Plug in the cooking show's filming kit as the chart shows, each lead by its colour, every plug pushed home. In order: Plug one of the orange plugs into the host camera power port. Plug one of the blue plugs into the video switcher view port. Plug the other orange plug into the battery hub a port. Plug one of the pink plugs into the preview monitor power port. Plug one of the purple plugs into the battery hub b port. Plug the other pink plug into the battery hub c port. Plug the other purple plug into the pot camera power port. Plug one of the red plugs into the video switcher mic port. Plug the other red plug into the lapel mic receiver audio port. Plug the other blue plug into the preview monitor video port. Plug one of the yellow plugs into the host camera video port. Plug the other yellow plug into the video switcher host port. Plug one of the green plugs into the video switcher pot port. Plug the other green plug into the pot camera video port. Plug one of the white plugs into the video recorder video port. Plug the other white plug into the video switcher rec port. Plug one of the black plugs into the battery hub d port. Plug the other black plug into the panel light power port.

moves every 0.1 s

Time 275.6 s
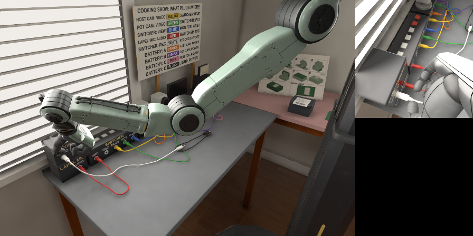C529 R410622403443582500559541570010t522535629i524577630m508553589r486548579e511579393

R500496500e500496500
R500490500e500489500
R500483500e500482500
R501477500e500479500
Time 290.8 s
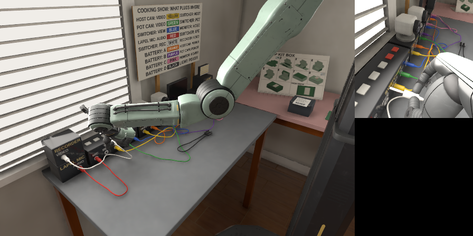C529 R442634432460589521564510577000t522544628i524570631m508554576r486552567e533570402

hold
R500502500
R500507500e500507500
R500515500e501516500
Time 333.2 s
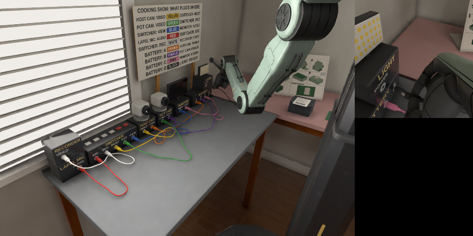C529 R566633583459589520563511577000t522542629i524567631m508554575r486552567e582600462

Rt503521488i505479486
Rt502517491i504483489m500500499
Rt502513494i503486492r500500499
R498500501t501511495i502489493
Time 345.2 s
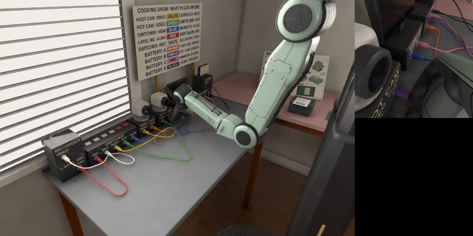C529 R502654515455588513562521576000t522544629i525563631m508553582r486550572e573614423

R496497503
R494497505t502514493i503487492r500500499
R493497506
R491497506t503515492i503485490m500500499r500500499
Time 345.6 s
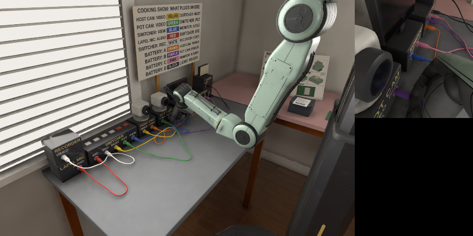C529 R502654516455588512562521575000t521545628i525563631m508553581r486550572e572613424

R490498506
Rt503516492i503484490r500500499
R491497506
R493498504t503517491i503483489m500501499r500501499
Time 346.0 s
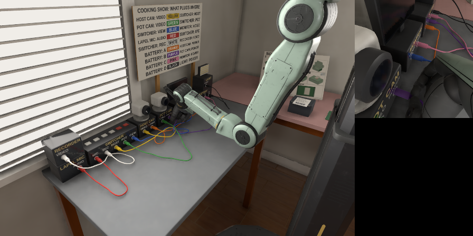C529 R502654516455588513562521575000t521545628i525563631m508553580r486550571e572613424

R494498503t504518490i504482488
hold
Rt504519489i504481487m500500499r500500499
hold
hold
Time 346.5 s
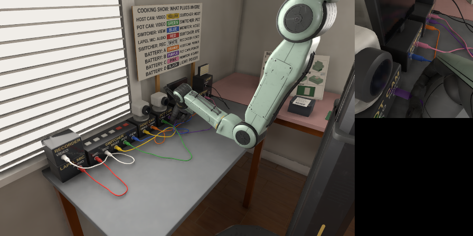C529 R502654516455588513562521575000t521545628i525563631m508553578r486551569e572613423

R496499502t504517490i504483488
R498500501t502507495i501495494m500500502r500499504
R499500500t501495499i499509498m500499508r500499506
Rt501490501i498513500m500499506r500499507
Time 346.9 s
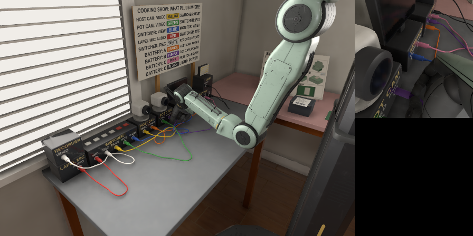C529 R502654516454588513562521576000t522544627i525568629m509553583r486550574e572613423

Rt501489502i498514501r500499506
R501498500t500493501i499508501m499500503r500499505
R501493499t500498500i500502500m499500505
R502488498
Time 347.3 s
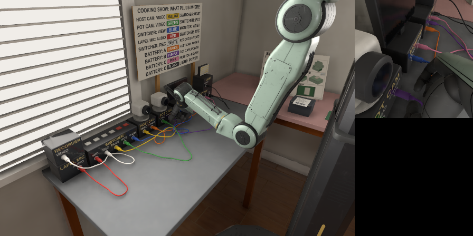C529 R502651516454588513562521576011t522535629i523578630m508552588r486549580e572613423

R505483496498497498500t500501500
R509479493497494496500i500499500
R511477490496491494500
R513477488495488492500
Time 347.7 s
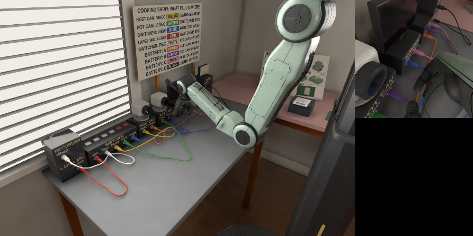C529 R507642512460592504555520581010t522536629i524577631m508552589r486549580e573613423

R513476487495487492500
R512476486495487491500
R511476486495487491500
R511477487495487491500
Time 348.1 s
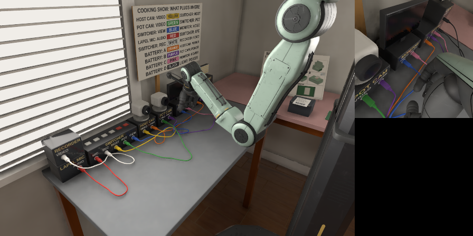C529 R513632505473596491541520589010t522536629i524577631m508552589r486549580e572613425

R510480489496488492500
R508484491496490494500
R506488493497493495500
R504491495498496496500
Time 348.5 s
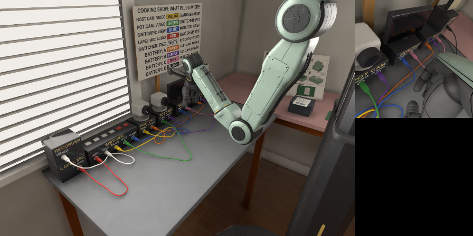C529 R517625501483597484530521593010t522536629i524577631m508552589r486549580e570612428

R502495497499498498500
hold
R500500500
hold
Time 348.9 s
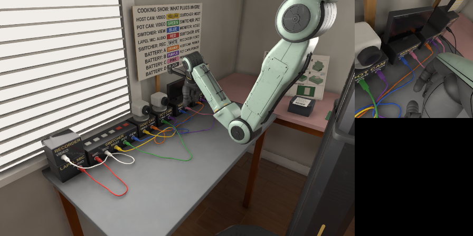C529 R517624500484597483529521593010t522536629i524577631m508552589r486549580e569612428

hold
hold
hold
hold
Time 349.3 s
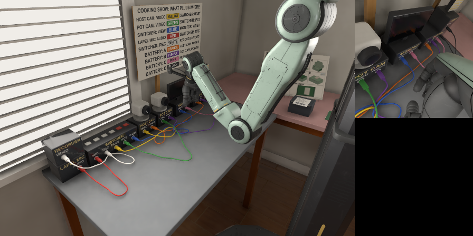C529 R517624500484597483529521593010t522536629i524577631m508552589r486549580e569612428

done
